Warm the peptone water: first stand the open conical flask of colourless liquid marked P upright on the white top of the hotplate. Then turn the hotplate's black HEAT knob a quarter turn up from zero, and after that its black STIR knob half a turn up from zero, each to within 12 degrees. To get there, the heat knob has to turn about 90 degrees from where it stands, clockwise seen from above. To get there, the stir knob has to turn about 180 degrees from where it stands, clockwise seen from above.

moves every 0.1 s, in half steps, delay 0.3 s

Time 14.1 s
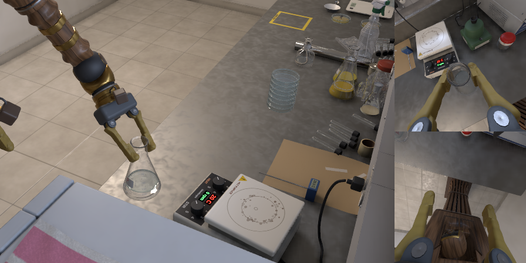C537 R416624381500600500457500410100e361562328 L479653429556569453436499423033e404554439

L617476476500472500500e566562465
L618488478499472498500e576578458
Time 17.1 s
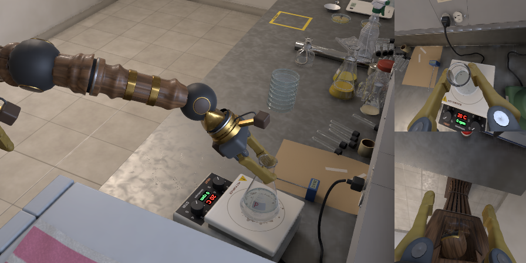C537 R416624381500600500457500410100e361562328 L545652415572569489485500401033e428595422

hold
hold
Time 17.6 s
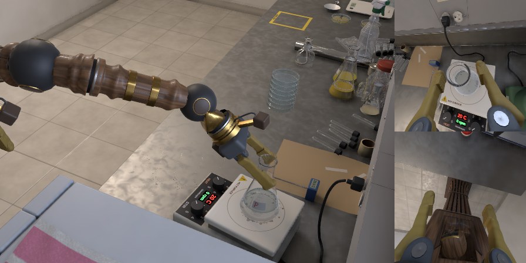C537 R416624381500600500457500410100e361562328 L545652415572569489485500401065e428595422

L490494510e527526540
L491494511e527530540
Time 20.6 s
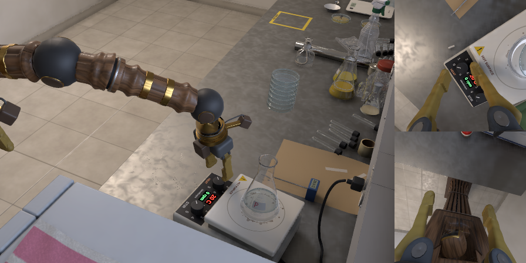C537 R416624381500600500457500410100e361562328 L521678443520596517564501423043e434600434

hold
hold
L478506507
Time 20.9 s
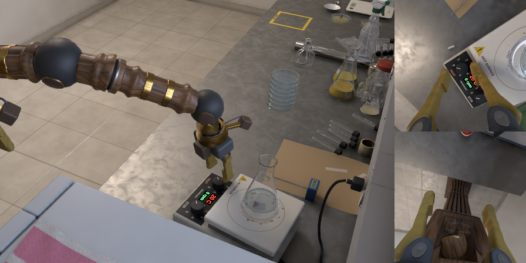C537 R416624381500600500457500410100e361562328 L522678443520596517564500423043e434600434

hold
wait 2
L480508509499498503495
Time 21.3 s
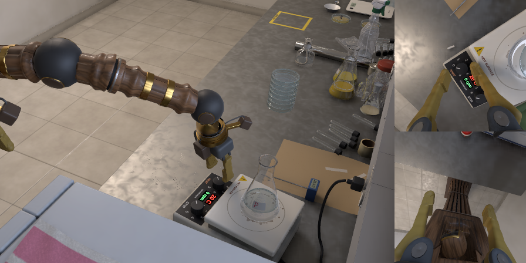C537 R416624381500600500457500410100e361562328 L521678443520596517564500423043e434600434

L480520509
L480534509501496502500
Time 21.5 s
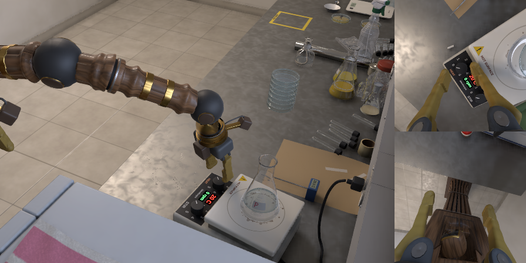C537 R416624381500600500457500410100e361562328 L521678442520596517564500423043e434600434

L480542509
L480542509
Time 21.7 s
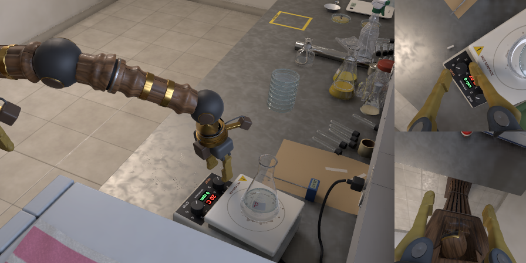C537 R416624381500600500457500410100e361562328 L521678442520596517564500423038e434600434

L480536509
L479532512499498503462
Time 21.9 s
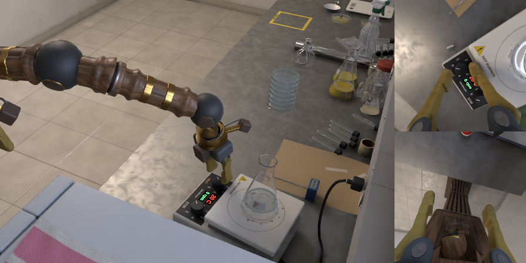C537 R416624381500600500457500410100e361562328 L521682442520596518564501423038e434603434

L479522512
hold
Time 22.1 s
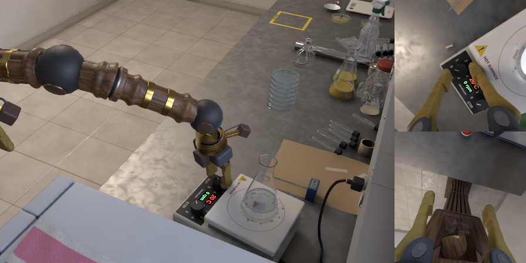C537 R416624381500600500457500410100e361562328 L522685442520596518564501423038e435604434

hold
L478508510498500501500
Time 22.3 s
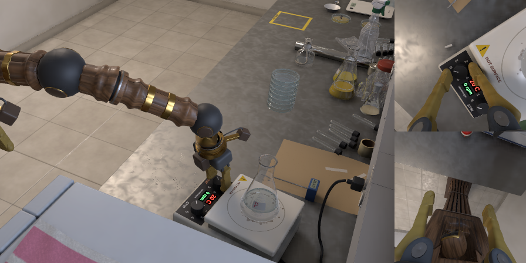C537 R416624381500600500457500410100e361562328 L522686442520596518564501423029e435606434

L480508509498512501500
L483506507498526501500
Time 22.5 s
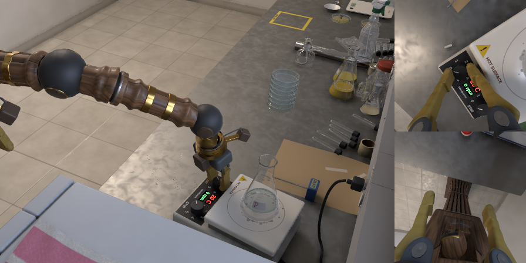C537 R416624381500600500457500410100e361562328 L522686442520596518564501423028e435606434

L486504505498544501500
L489502502497560499500
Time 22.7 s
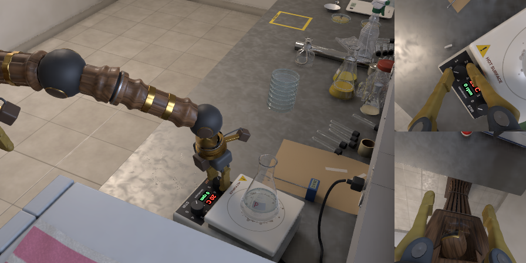C537 R416624380500600500457500410100e361562328 L522686442521596517562501422028e435605434

L493500500499570498500
L493500500497572499500
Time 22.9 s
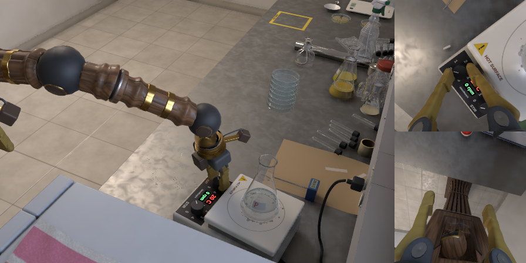C537 R416624381500600500457500410100e361562328 L522686442523596515553501415028e435603435

L493500500497574499500
L492500498497574499500
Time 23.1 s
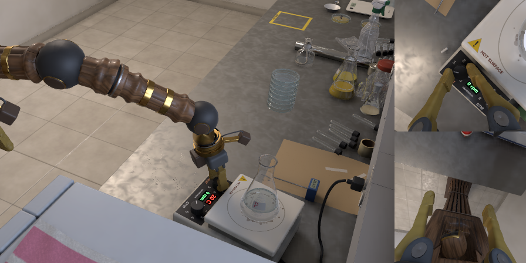C537 R416624381500600500457500410100e361562328 L522686442525596511539501408028e435602436

L492500498497572499500
L492500498498572501500
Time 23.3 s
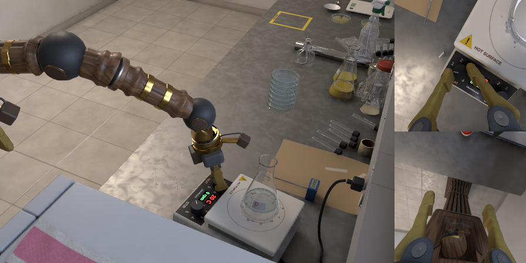C537 R416624381500600500457500410100e361562328 L522686442527596506518501402028e435599438

L492500498498572501500
L491500497498574501500
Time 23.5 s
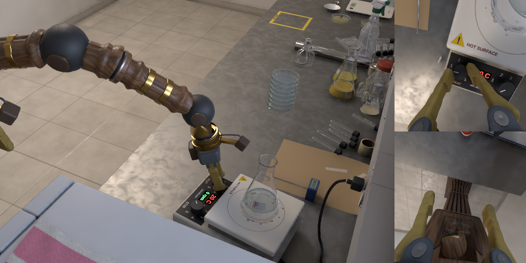C537 R416624381500600500457500410100e361562328 L522686442528596498490501401028e436596445

L489500498498574501500
L486502497497572502500e519584521
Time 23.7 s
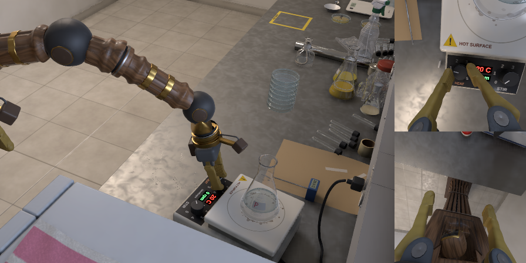C537 R416624381500600500457500410100e361562328 L522686442527596493473501404028e436596447

L483504497497560502500e518584512
L482504498497546502500
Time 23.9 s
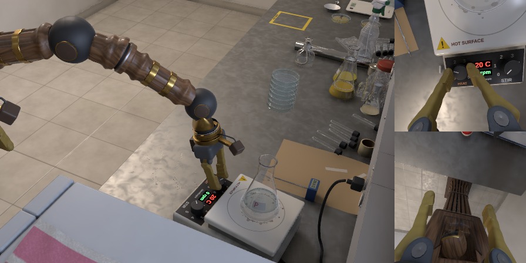C537 R416624381500600500457500410100e361562328 L522686442524596486447501415028e437598454

L482504498497526502500
L482504498498512504500
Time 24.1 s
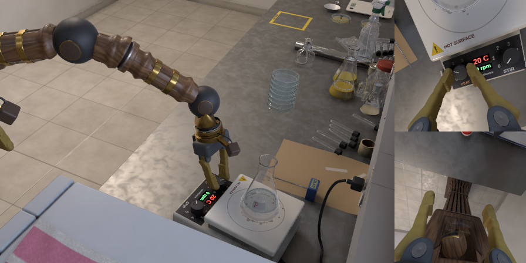C537 R416624381500600500457500410100e361562328 L522686442521596483434501425028e438599455

hold
hold
